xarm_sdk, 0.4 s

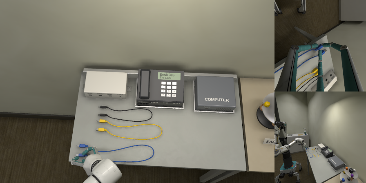R 410 -45 29, 18 55 -82, 57 62 54, 21, tips 0 -17 199, 15 8 200, -15 8 200. Base. Camera 266 -347 1248, 38 12 -92, 29 -96 -1
arm.set_servo_cartesian([410.0, -45.3, 28.9, 146.4, -11.5, 145.2])
arm.set_gripper_position(100)
arm.move_thumb(0.0, -16.6, 199.5)
arm.move_index(14.5, 8.2, 199.7)
arm.move_middle(-14.5, 8.2, 199.7)
base.move(0.0, 0.0, 0.0)

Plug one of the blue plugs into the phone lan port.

arm.set_servo_cartesian([413.5, -42.0, 22.4, 146.5, -11.1, 144.8])
arm.move_thumb(0.0, -16.7, 199.9)
arm.move_index(14.9, 8.4, 199.5)
arm.move_middle(-14.9, 8.4, 199.5)
